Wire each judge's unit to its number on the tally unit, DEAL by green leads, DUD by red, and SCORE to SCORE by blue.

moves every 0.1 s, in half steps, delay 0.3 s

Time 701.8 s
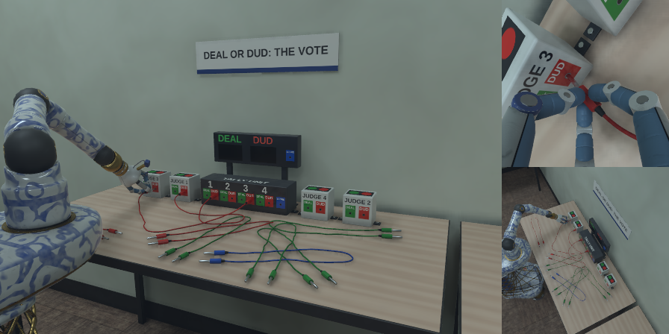C512 R394615655544568558478571433008t500491643i512505644m488506644e339522561

Rm512498494
Ri488498494
R502500499501500502500t500502499i486496493m514496493
R504500499506500513500t500505497i483495490m517494490
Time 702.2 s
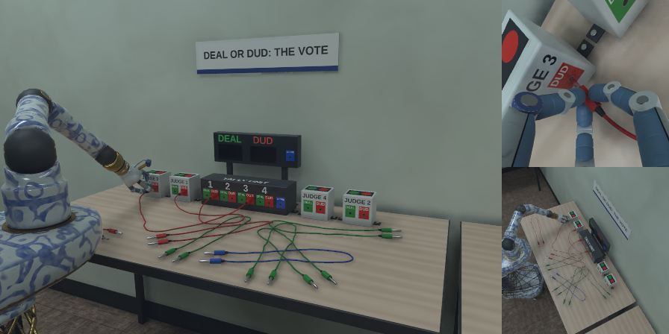C512 R394615656544568558478571433008t500491643i512506644m488506644e340522561

R506500501513500525500i482494489m518494489
R508498502517500532500
R508500502515498529500i482495490
R506500505503498508500
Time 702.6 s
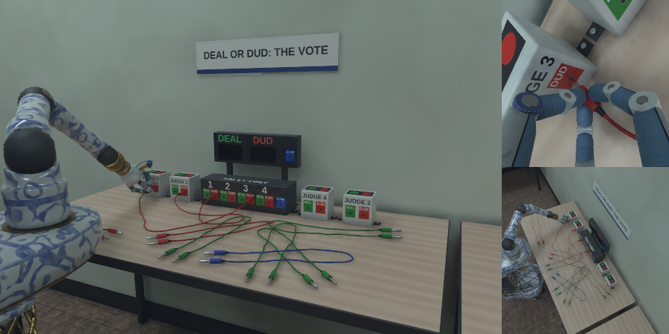C512 R394615656538569562471572437007t500493642i512506644m488506644e344519562

R501498509490500482500
R497498509484500470500t500503499m518494490
R500498510485500471500
R503500508497500492500
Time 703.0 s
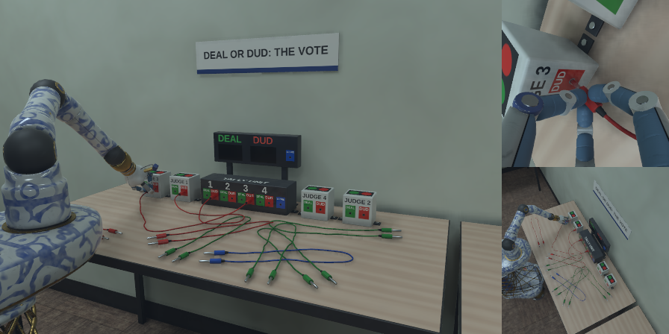C512 R395615657533570564467572439006t500493642i512506644m488506644e347517563

R505500504509500516500
R507498503509500516500m519495489
Ri481495489
R499500503501500502500
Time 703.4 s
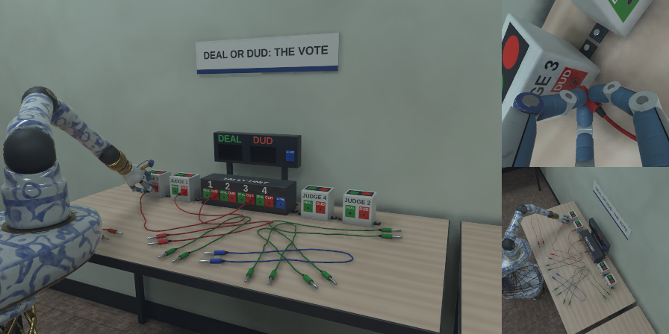C512 R395615658539569561473572436006t500493642i512506644m488506644e343521563

Ri481496489
hold
Rt500502499i486495492m514495492
Rt500501500i495499498m505499498
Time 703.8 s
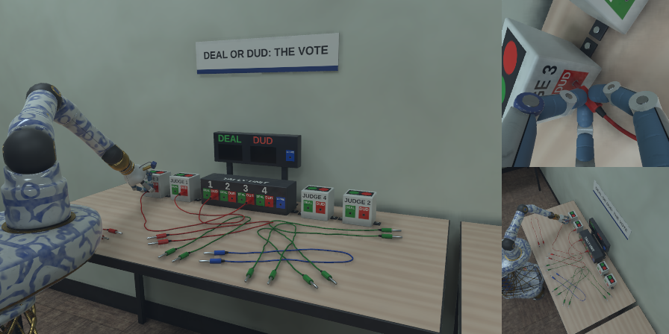C512 R395615658535569563469572438006t500493642i512506644m488506644e347518563

Rt500499500i501500500m499500500
Rt500498500i501501500m499501500
Rt500497500i501501500m499501500
R500500500i501501500m499501500
Rt500498500i501501500m499501500
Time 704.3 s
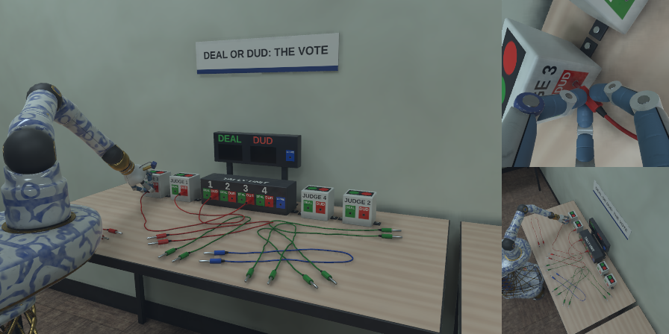C512 R395615658535569563469572438009t500493642i514507644m486507644e347518563

Rm499501500
hold
R499500498
R498502494502500499500m501499500
R495506489513500494500
R491508484524498489500t500496501e411562481
R489508481530498487500e401586473
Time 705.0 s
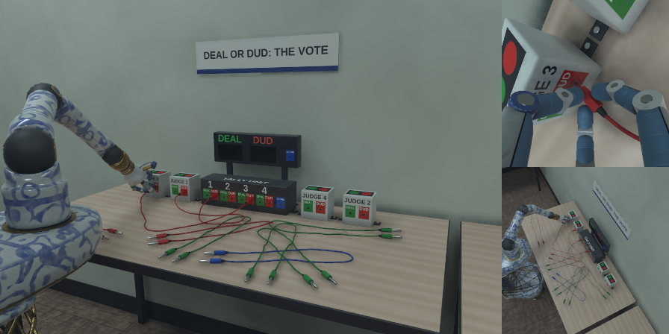C512 R395615658535569563469572438014t500490642i515508644m485508644e346519563

R491508480531498486500t500497501
R488506479533498485500m500501500
R488506479533498485500t500494503i501501502m498502502
R491506484534498486500t500498501i499500500m501500500
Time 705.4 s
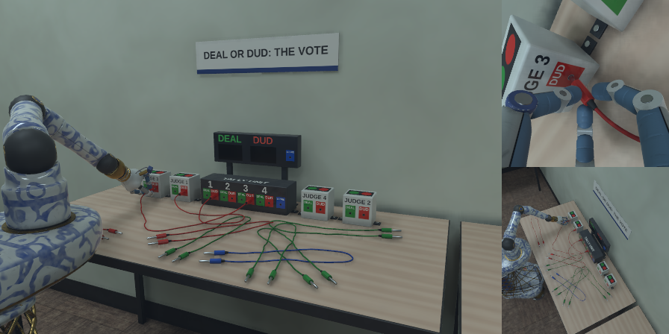C512 R394617654539555574475583451016t500486644i515508645m486507644e327535558

R494504487533498487500t500502500i495498498m505497498
R495502493520498491500t500500501i500501501m499500501
Rt500505498i493496497m507496497
Rt500513493i483490490m516491490
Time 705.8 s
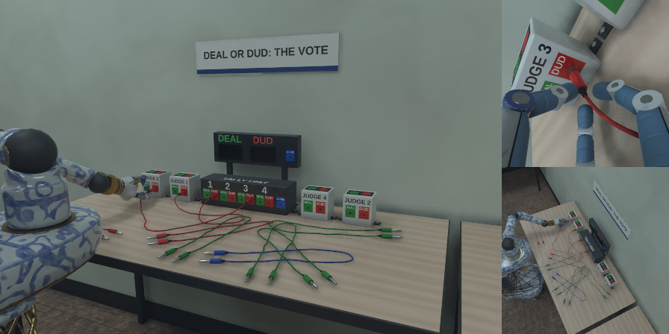C512 R392618651542533585485595471019t500482645i515508645m486508645e314561547

Rt500502499i498499499m502499499
Rt500509496i488494493m511494494
Rt500500501i495499499m503499500
Rt500514492i479489485m519489486
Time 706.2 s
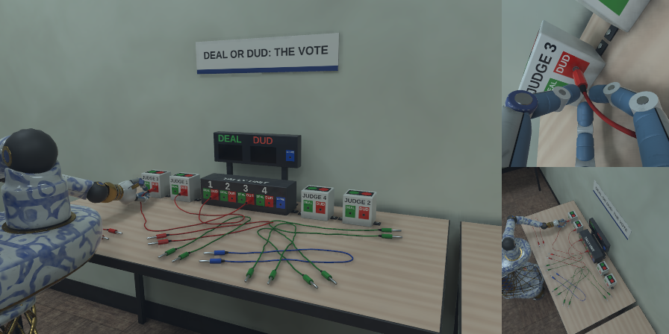C512 R392618651543526587488596477002t500490642i508504642m493503642e314565545

Rt500526481i466482467m532482468
Rt500528478i464481463m534482464
Rt500528479i465482464m533482465
R506498508
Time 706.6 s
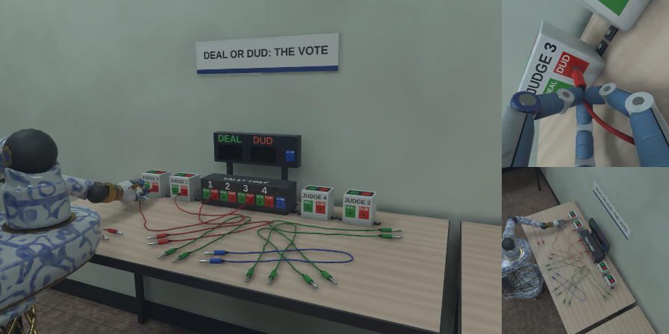C512 R392618650543526587488596477000t500491643i508503643m494502642e314565545

R512496518m533482466
R515496521t500521484i468485470m530485471
R516496523t500518487i470486474m528486475
R515498526t500519486i470485473m529485474
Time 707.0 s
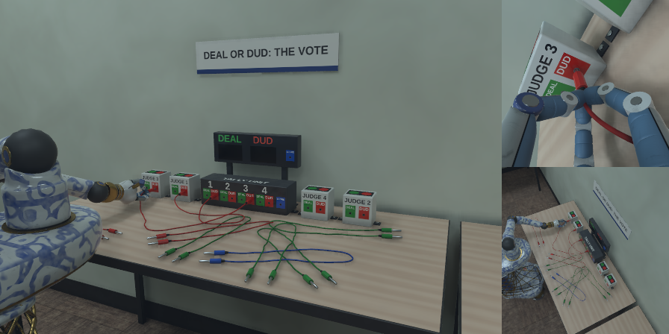C512 R392617652542526587488596477000t500495641i507502642m494501641e315565546

R515498526t500520486i469484472m530485473
R511498519t500517489i472486477m527486478
Rt500514492i475488482m523488483
Rt500510494i479490486m519490487
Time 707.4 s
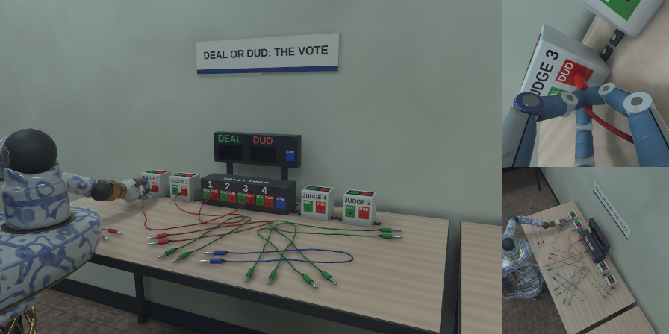C512 R394617654543526587488596476000t500495641i507502642m494502641e317565548

Rt500507496i484492490m515493491
Rt500503499i488495494m511495495
R504500509t500499501i493497498m506498499
R498500501t500497502i496499500m503499500
R497500499t500495502i499501500m500501501
R499500498t500491503i505505502m493505503
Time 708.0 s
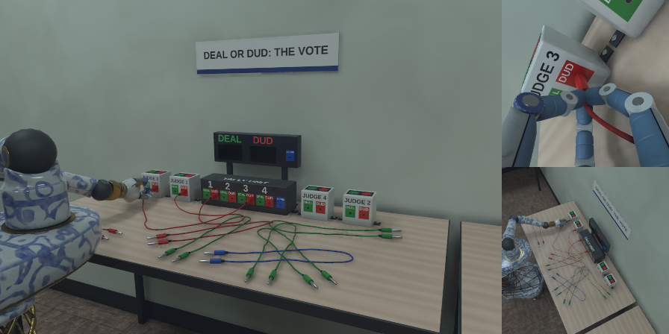C512 R394617654543526587488596476000t500494642i508503642m494503641e317565548

R498500497t500487504i509507503m489508504
R495496493t500486504i509507503m489507503
R491476480t500493501m493504502
R487454463498502501500t500498500
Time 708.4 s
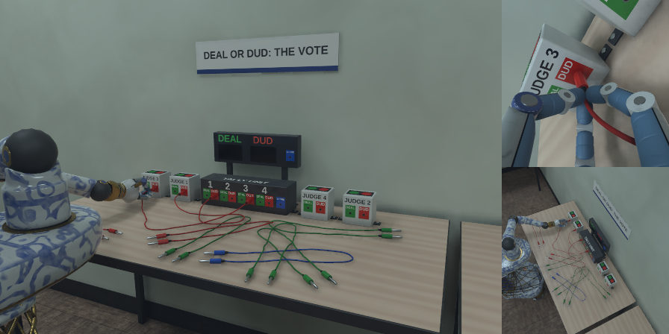C512 R393617653543526587488596477012t500485645i512507644m489506645e316565547

R494444446482508510500
R507444432463514521500
R527464423452516528500e571256529
R543486422445516533500
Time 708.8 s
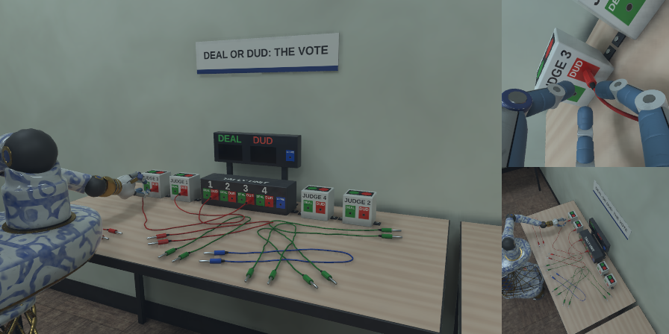C512 R391609646544531584485595472026t500479646i518511646m482510646e311551545

R549496427445514536500
R550496432445510536500
R551492436448514538500
R553486439453524537500
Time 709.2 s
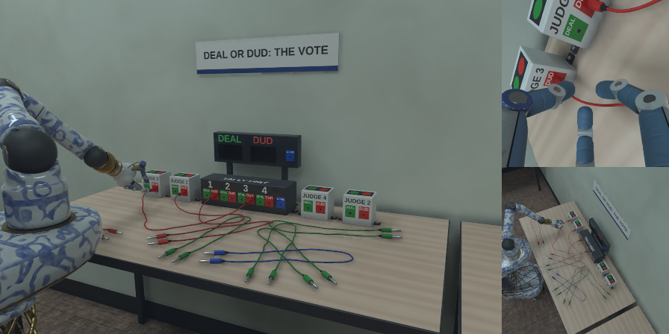C512 R398606629541569560461573444026t500479646i518511646m482510646e333505550

R550486439467542530500
R546492437483560521500
R542500434491570511500
R546502432496574505500e481504504
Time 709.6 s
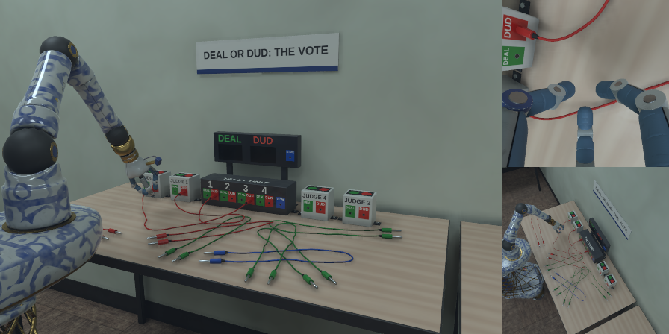C512 R409605614529591529434541436026t500479646i518511646m482510646e373486547

R545502435499576498500
R542500437499576496500
R542500437498576494500
R543502436497576492500
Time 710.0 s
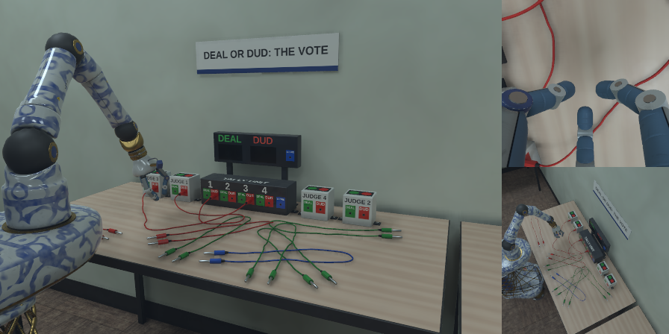C512 R418606599534594509409535479026t500479646i518511646m482510646e371486547

R545502438496576491500
R546502439496576491500
R545502438494574492500
R545502438492574491500
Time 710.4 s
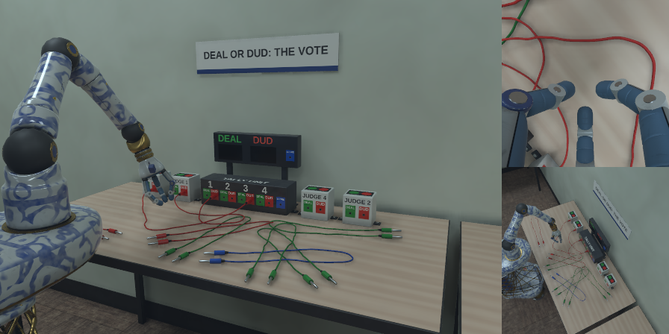C512 R427606585538592487414540530026t500479646i518511646m482510646e369489550

R546502437490574492500e525538529
R545502435491572494500e535538527
R548502433489572495500e550538524
R550502432489570495500e562540520
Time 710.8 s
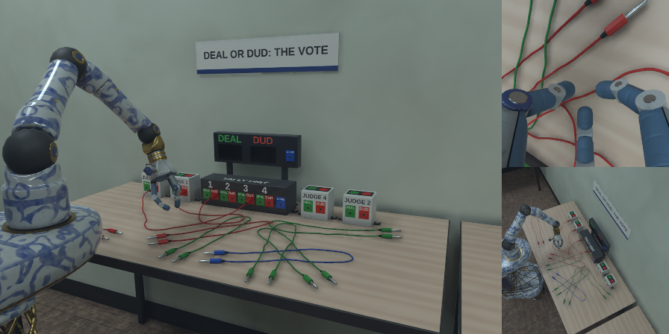C512 R437606571529588463445547569026t500479646i518511646m482510646e373496556

R550502432489570498500e571540512
R550502429490570500500e581540505
R554502424490568500500
R554502424489566502500
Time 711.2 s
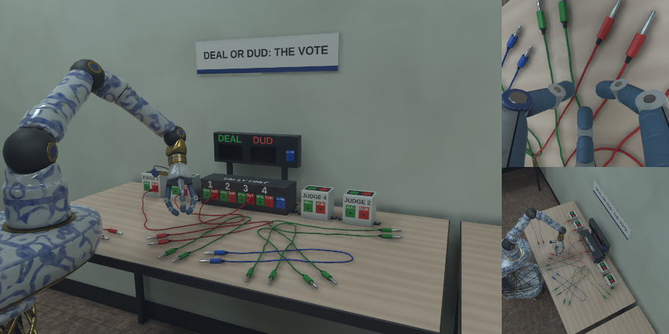C512 R445607558510584447483553583026t500479646i518511646m482510646e382502559

R552508420491562504500
R545516421492556503500
R522530434494542502500
R500542454497522502500
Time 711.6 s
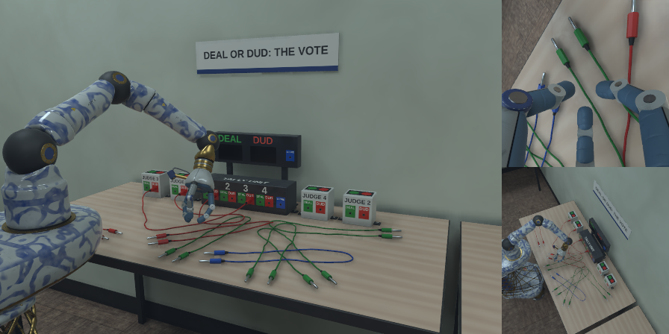C512 R457607539477579444528561574026t500479646i518511646m482510646e406513557

R492532474500508500500
R496512491
hold
hold
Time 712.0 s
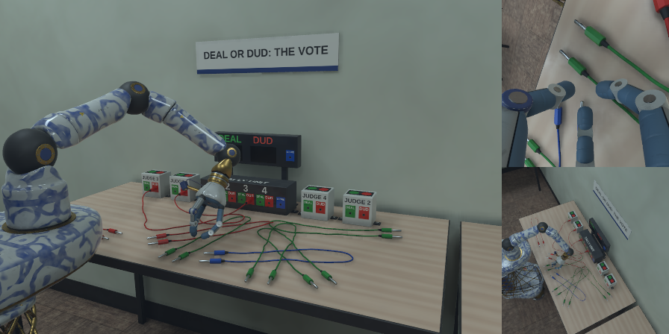C512 R459614529464577448542563565026t500479646i518511646m482510646e416519554

R485514481e491504508
R471528462499500498500
R468532457
R473530460
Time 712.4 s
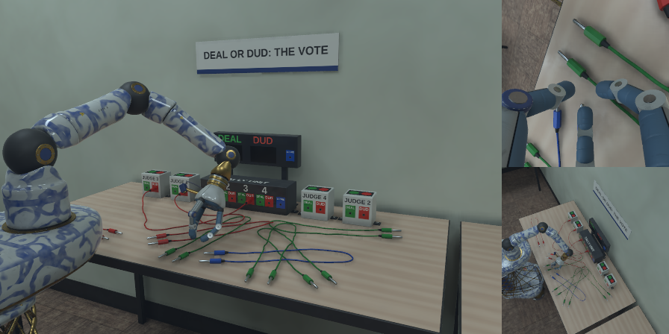C512 R458616527465578448542563565026t500479646i518511646m482510646e415519555

R482524474
R490518485
R495512493
R498510497t500502500i499501501m501501501
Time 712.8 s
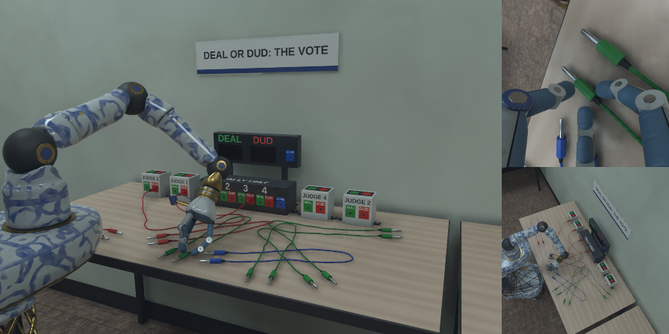C512 R453622519465578448543563565026t500479646i518511646m482510646e414519556

R499510498t500501500i500502501m501502501
Rt500504498i496501499m505501499
R499508498t500508497i492499498m509499497
Rt500509497i490498497m510498497
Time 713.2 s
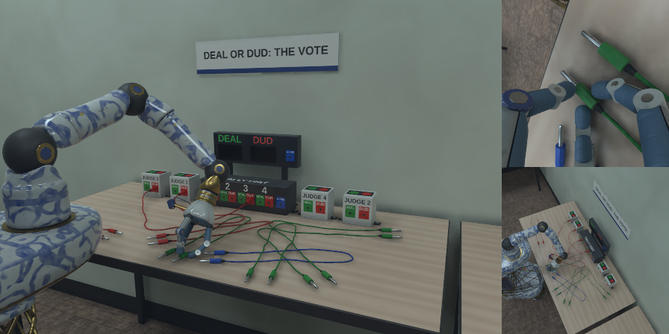C512 R452624518465578448543563565020t500480646i516506644m484505645e414520556

Rm508499497
Rm508499497
hold
hold
R500496500
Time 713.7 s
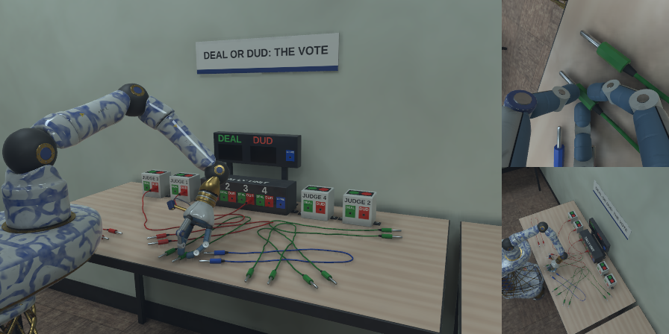C512 R452624518465578447543563565012t500485645i513504643m488503644e414520556

R500484500
R500466500
R500456500t500501499i491498495m509498496
R500470500
R500490500498500501500i490498495
Ri491498496
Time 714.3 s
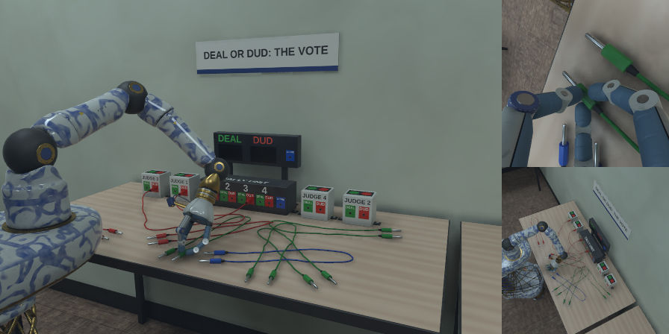C512 R452619518465578448543563565010t500488644i513505644m488504644e413515555

R500500500
Ri491499496m510499496
R498496501i490498495m510498495
R498472504502496499500t500501500i489498495m511498495
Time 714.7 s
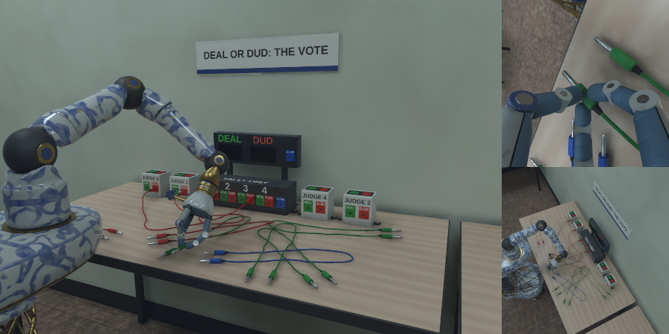C512 R452617518465577447543563565010t500488643i513504644m488504644e412515555

R492450513502488499500e464462501
R474452540505472497500e434454509
R457468568509456496500e409450512
R450480583512446496500e402452509
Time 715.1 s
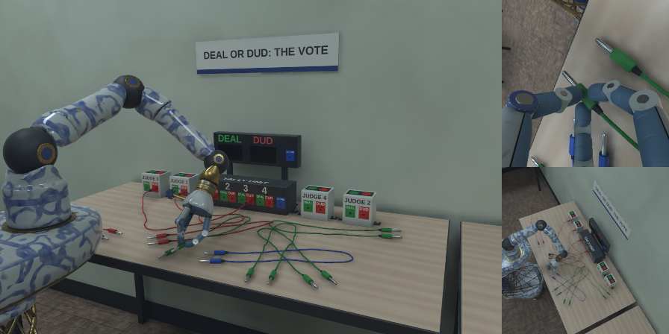C512 R452613519467578447542563566010t500488643i513504644m488504644e409510555

R449490584512442496500i488498495m512499495
R449496584513440498500
R447498582513438501500
R451498580514436503500i488498494m512498494
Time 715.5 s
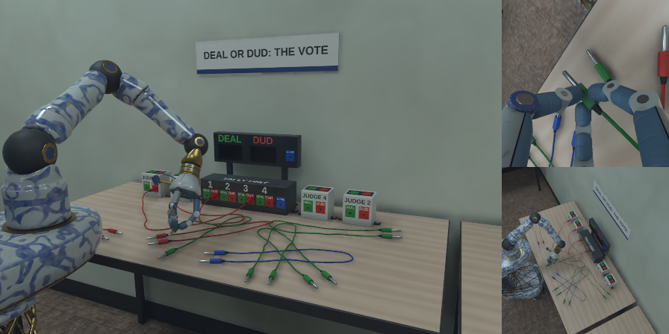C512 R443606533488583445518556581010t500488643i513504644m488504644e388500556

R452498579515436504500t500500501
R453498576515436504500
R453500573515434507500i488499494m512499494
R456498574513434508500e471476476
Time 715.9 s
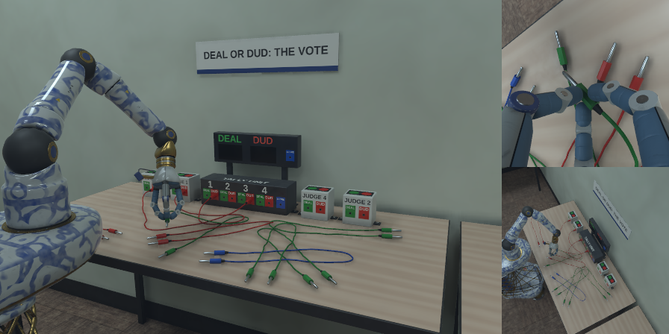C512 R433606551512588454478547585010t500488643i512505644m488504644e374492553

R458498573512432511500t500500499e480478478
R457500571511432512500m513499494e495478479
R457500571509432513500e506480481
R460498572507432514500t500499500
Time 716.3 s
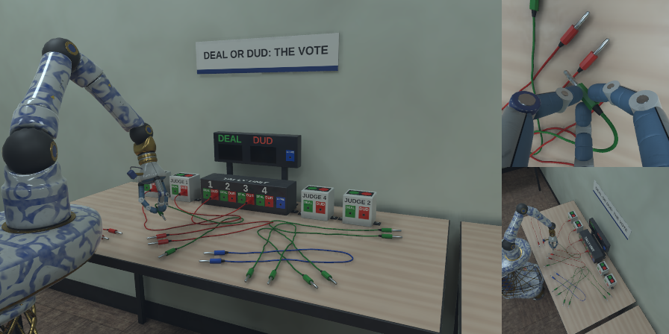C512 R423606568525593473436537567010t500488644i512505644m488504644e367487547

R460498572506432513500
R460500572505432514500t500503498i492497496m509497495
R458500573502432513500
R461498573499430513500
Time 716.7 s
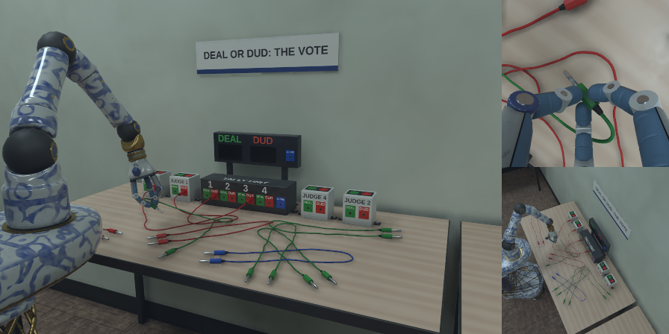C512 R414606584525596492408526528010t500487644i512505644m488504644e370484545

R461498573499432513500t500501500i491498496m509499496
R459500574500432510500t500503500i490497496m510498496
R457502576499432506500
R456500577501432502500e508528526
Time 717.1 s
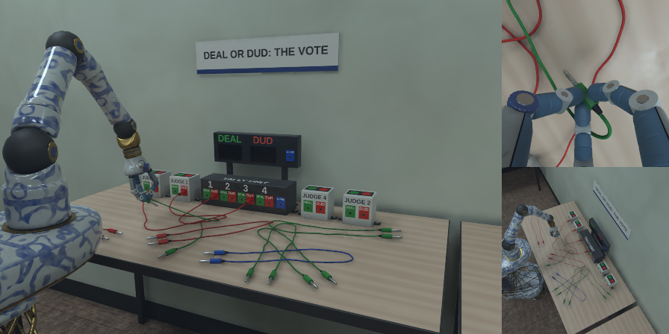C512 R404606601517599503404517477009t500489642i513504644m488503644e377485546

R457500578505436497500t500503499i489497495m511497495
R454502578517450483500t500503499
R451504577534468472500t500503499m512497495
R447504578545480467500t500503499i489496495
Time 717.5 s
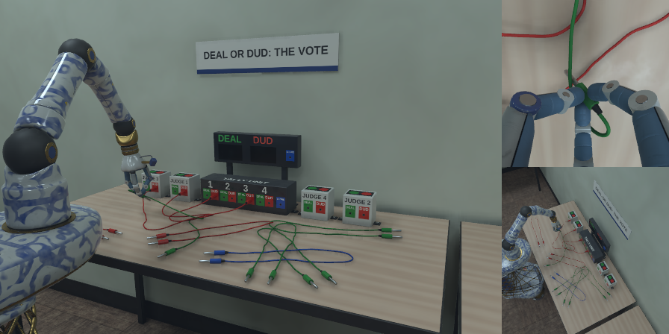C512 R394606617510599510427514433008t500490643i512504644m488503644e379491551

R449506581548484467500
R459516584547480473500t500503499i488496495
R472526583541476479500m512497494
R494534569525480487500
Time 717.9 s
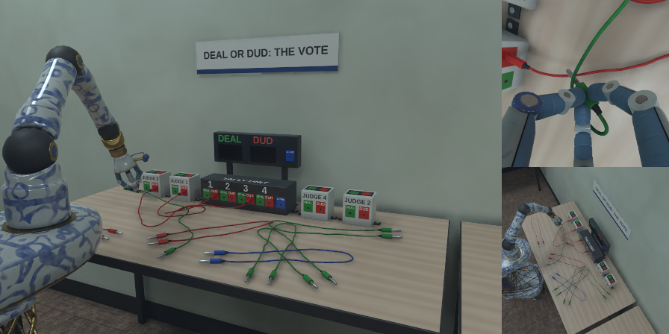C512 R384607635525590536450544425007t500492643i512504644m488503645e358496554

R511536551513490494500t500503499i487496494
R515524529
Rm513496494
Rt500504498
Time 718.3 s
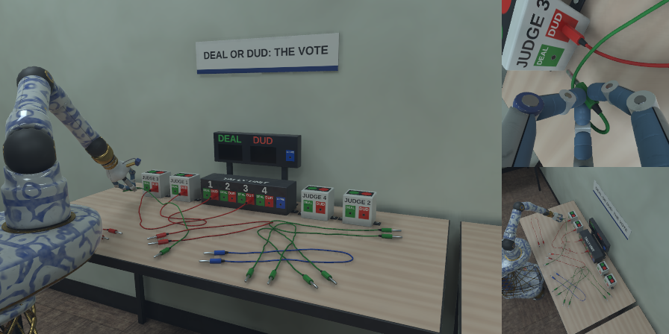C512 R380613652528576559468565432006t500492643i512504645m488503645e345511559

R503500498
hold
Ri487495493
hold
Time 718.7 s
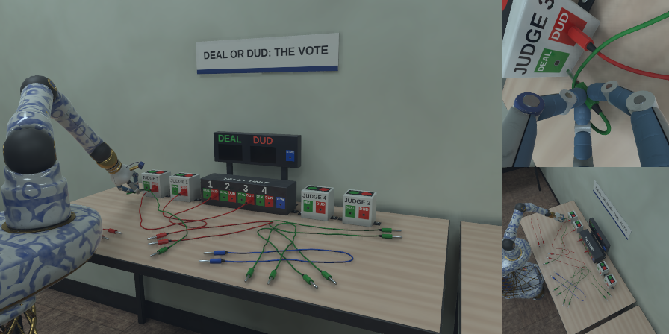C512 R381615654529574560468567433005t500493643i512504645m488503645e345513560

hold
R502498499
hold
hold
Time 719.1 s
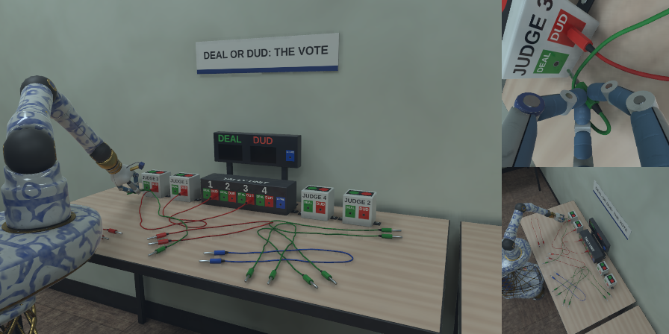C512 R382615654529574560468567433005t500493643i512504645m489503645e345513560

hold
R502500506511496495500
R504500512519494489500
R502496513516496491500
R505496511
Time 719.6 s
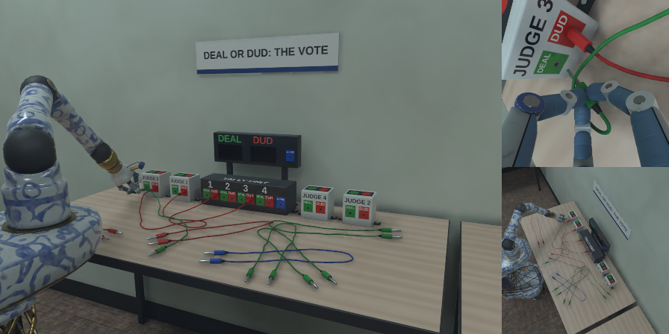C512 R382615655529572563470569434005t500493643i512504645m489503645e342515560

R509500513
R507500514
R506500513
R504498509
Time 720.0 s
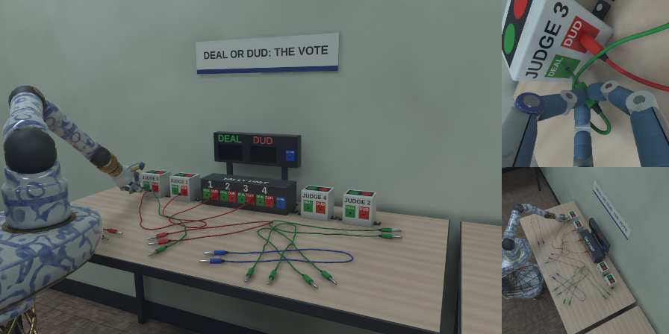C512 R383615657530567568473575439005t500493643i512504645m489502645e336520559

hold
R501498502
hold
hold
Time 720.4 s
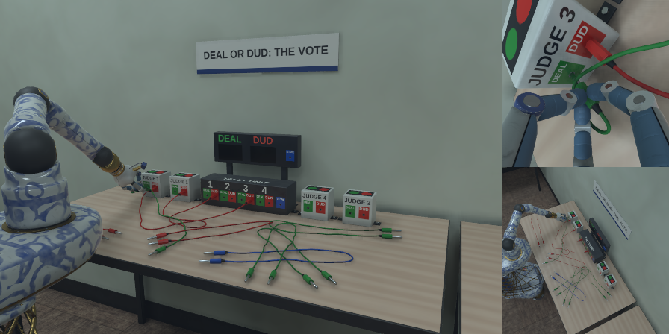C512 R384615660530567568473575439005t500493643i512504645m489502645e338521560

R500500500503500498500t500502499i488497494m511497494
R500502500509500496500t500496501i495500498m505501498
R499506498513502494500t500490503i502504501m498505501
R499506498517502493500t500488504i505506502m495507502
R499506498522502490500i505506501m495507501
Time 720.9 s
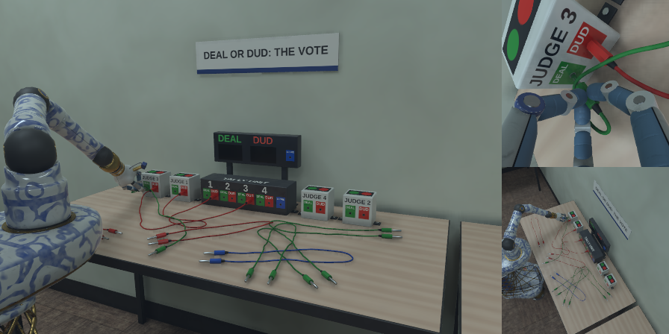C512 R384615660531566569474575440005t500493643i512504645m489503645e337522560

R497508499525504487500m496506501
R497510499527504486500i501501500m497504500
R497512499530502487500t500503500i498498500m501500501e454634454
R497514499530502487500t500504500i496497500m503497500
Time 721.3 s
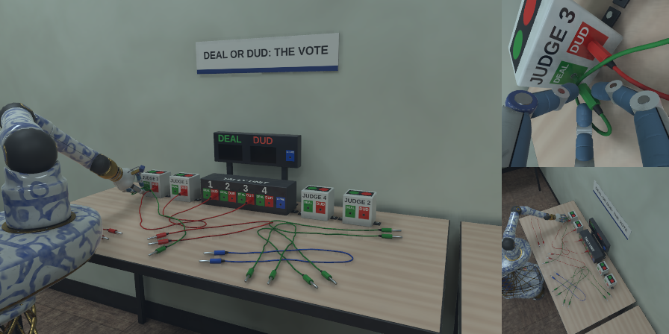C512 R384616660536553577478585451021t500482647i516509647m484509646e322541555

R497514499527504486500t500504500
R497510499519502492500t500503499i497498499m503498499
R499506498508500497500t500507497i493496497m507496497
Rt500501499i499500500m501500500
